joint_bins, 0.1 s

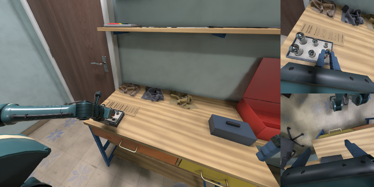R joints 98 75 -86 122 98 -99 48, 362 -316 998, 0 0 -100, 0 100 0, 110. L joints 70 84 -94 129 29 -48 -108, 454 338 882, 71 0 -70, 2 -100 3, 17. Torso joints 365. Base. Head 20 34. Camera 112 30 1311, 77 28 -56, 34 -94 0

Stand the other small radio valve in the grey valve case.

128 128 128 128 128 128 128 255 125 127 127 126 122 131 130 26 128 128 128 128 128 128
